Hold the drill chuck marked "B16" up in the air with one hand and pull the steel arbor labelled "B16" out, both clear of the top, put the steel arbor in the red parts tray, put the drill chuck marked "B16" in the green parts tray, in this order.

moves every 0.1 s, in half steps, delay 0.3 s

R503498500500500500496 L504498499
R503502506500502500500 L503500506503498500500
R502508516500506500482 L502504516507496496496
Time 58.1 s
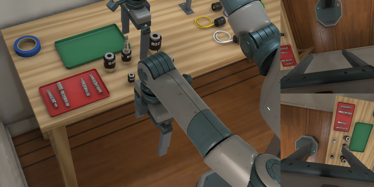C551 R504736492500600500455500589128e552672562 L516735401500600500545500411128e570679337

R499522538500512500500 L502510535514490491500
R494540564500520500485 L501518559524484487493
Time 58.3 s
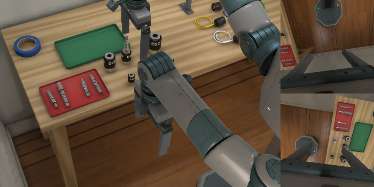C551 R504736492500600500455500589124e552672562 L516735401500600500545500411128e570679337

R490556588500526500500 L500522578531480483500
R490564602501532501484 L498526591535478481496
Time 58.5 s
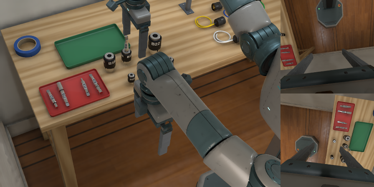C551 R503737493500600500457500590110e552673563 L516735403501600502546501411128e570680337

R493558591501528501500 L498522579532480484500
R495542565501522501500 L502514555522484488500
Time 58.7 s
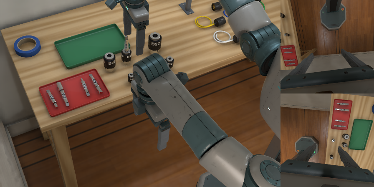C551 R503741499500600500462501593095e553677566 L516737408505599509551505414121e569682338

R498526540503514500500 L503506534515490493500
R500516528503510500500e490574507 L503504523511494494500
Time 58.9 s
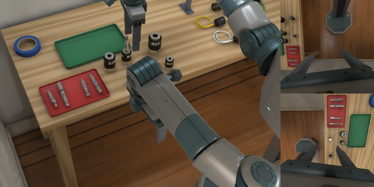C551 R501746508500600499471501596079e555688572 L515739416510598519556511418117e566687340

R500514525503508500500e486582503 L503504520510494496500
R499516524e479598496 L502506521510494496500
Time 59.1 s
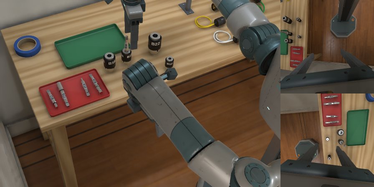C551 R500750513500600499476501597079e555700575 L515741420512596526560514422117e565691341

R499516527503508500500e480592492 L500504523510494496500
R502516527501508499500e491568497 L500504520510494496500e494512506
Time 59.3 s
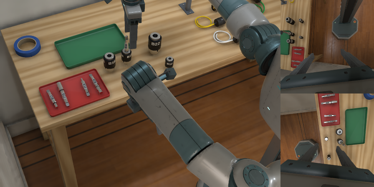C551 R500751515500600499479501598079e555705576 L515741422513595529562515423117e564692341

R505516527501510499485e506540503 L502504518510494496497e493512507
R503516528501510499500e513520507 L503504520510494496500
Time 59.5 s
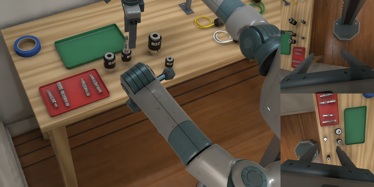C551 R499753517500600499481501598079e553714576 L515742424513594532564516425117e564693341

R502520533501510501500e519514510 L503506525510494496500
R499520535501510501500e519512510 L502506530511492494500
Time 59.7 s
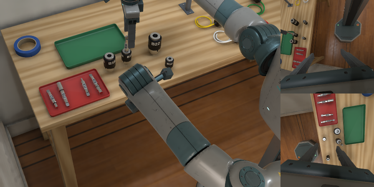C551 R499754519500600499483500598079e551722575 L515742425514593534565517426117e563695341

R498520537501510501500e524514512 L500506531511492494500
R496520538501512501500e523516511 L500506528513492493500
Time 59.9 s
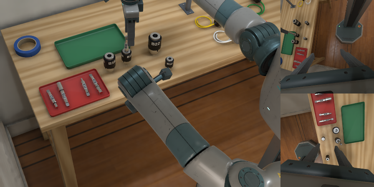C551 R499756522500600500486500599064e552725576 L515743427515592537567519428114e563695341

R498520537500512500500e521514510 L500506528513492493500
R499528544500514500487e524526510 L500510537517490491497
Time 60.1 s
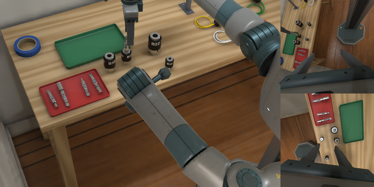C551 R499758524500600500489500599064e554726577 L514743430516590541568520430114e563697342

R495540562500520500500e531538511 L499512555522486488500
R494544572501522501495e534542511 L498514565527482487500
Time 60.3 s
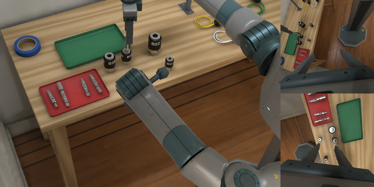C551 R498759528500600500492500600064e556728578 L514744433516588544570521432114e562699342

R495540562503520500500e526530508 L499512558524484487500
R498526542503514500500e518514507 L499508538517488491500
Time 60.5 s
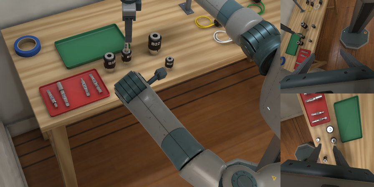C551 R498762531500600499496501600051e558730578 L514745436517586549573522435111e561701343

Re510502504 L502502518
R502500507
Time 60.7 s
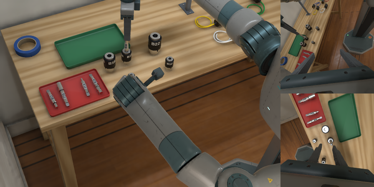C551 R497766538500600499503501600046e561734579 L513746441518581556577524441111e560705343

hold
hold
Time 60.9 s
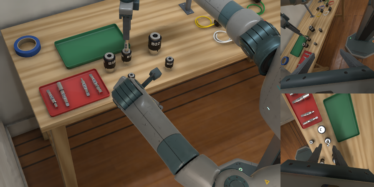C551 R496768541500600500506500600046e563736580 L513747444518578559579524444111e560709344

hold
R503498500
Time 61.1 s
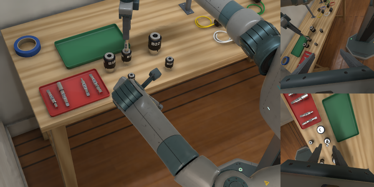C551 R496768541500600500507500600046e563736580 L513747445518577561580525445111e560709344

hold
R507496498 L504496499
L506496497
hold
R504496499
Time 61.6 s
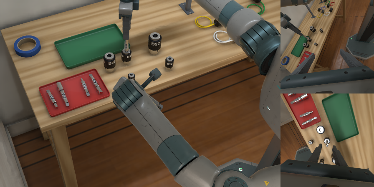C551 R496769542500600501507499600046e563736580 L513747445518577561580525445111e560709344

hold
hold
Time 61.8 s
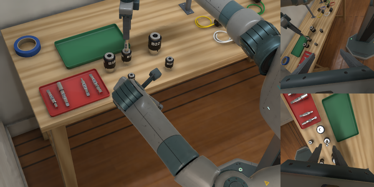C551 R496769542500600501507499600046e564736580 L513747445518577561580525445111e560709344

L502500510504498499497
L502504524510494496500
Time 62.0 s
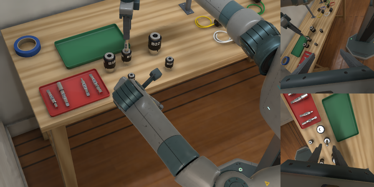C551 R497768542500600501507499600046e564736580 L513747445518577561580525445111e560709343

L499510547520488488497
L497516567528482486494
L494518581535478481500
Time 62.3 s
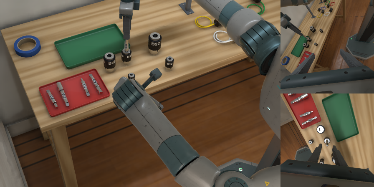C551 R497768542500600501507499600046e564736580 L513747445518577561580525445108e560709343

L493520588537476480496
L493520591538474478500
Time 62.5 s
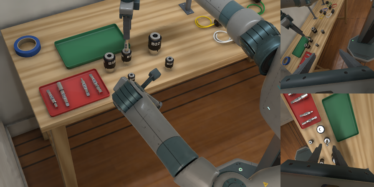C551 R497768542500600501507500600046e564736580 L513748448518574565582525449105e559712344

L491520592539474480497
L490520591539474480500
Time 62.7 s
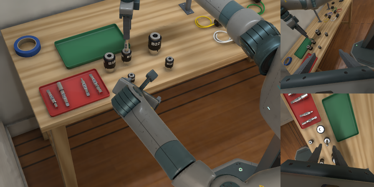C551 R497768542500600501507500600046e564736580 L512749455517567573586525456102e559718345

L490518591539474480497
L488518589539474480500
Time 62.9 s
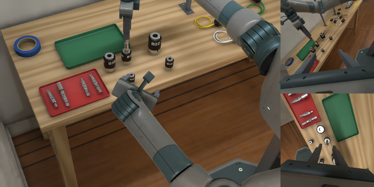C551 R497768542500600501507499600046e564736580 L511751462516558580590524465098e558726347

L488518586539474480496
L488520586539474480500
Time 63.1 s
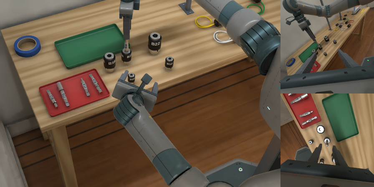C551 R497768542500600501507499600046e564736580 L510753470513547587594522474095e559734349

L488520586539472480497
L488520584539474480500
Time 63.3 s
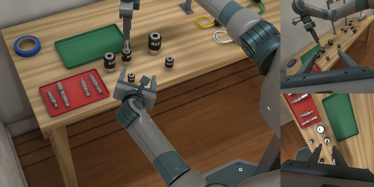C551 R497768542500600501507499600046e564736580 L508755478509537593597519483092e559742352

L488518578537474480500
L491514561530480484500
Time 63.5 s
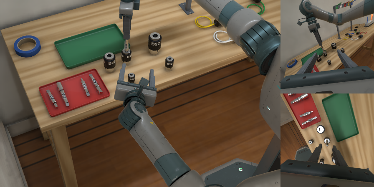C551 R497768542500600501507499600046e564736580 L507756483505528596598516490088e561750356

L493508544520484488500
L497504523511492494500
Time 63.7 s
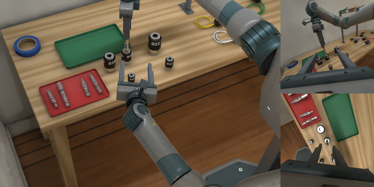C551 R497768542500600501507499600046e564736580 L506758491499517599599510499085e563759361

L502500510506496497500
L501498501
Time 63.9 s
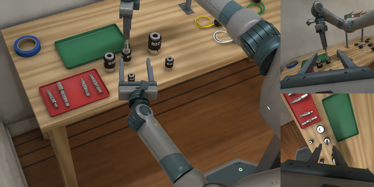C551 R497768542500600500507500600046e564736580 L504760498492505600600503508085e565767367

hold
hold
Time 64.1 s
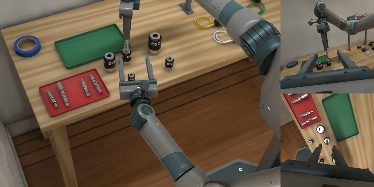C551 R497768542500600500507500600046e563736580 L504761501489502599599501511085e567770370

R501508499500500500497
R499522499500500500492e506500503
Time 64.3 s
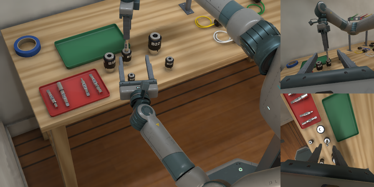C551 R497768542500600501507499600046e563736580 L504761501488500599599500512085e567771370

R499550499e514508505
R499574499500500500497e521518507
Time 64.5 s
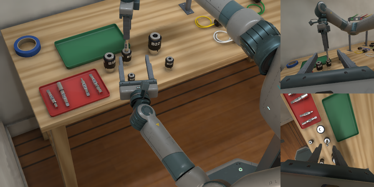C551 R497768542500600501507499600046e563736580 L504761502488500599599500512085e567771370

R500592497e523524505
R501596499e521524504
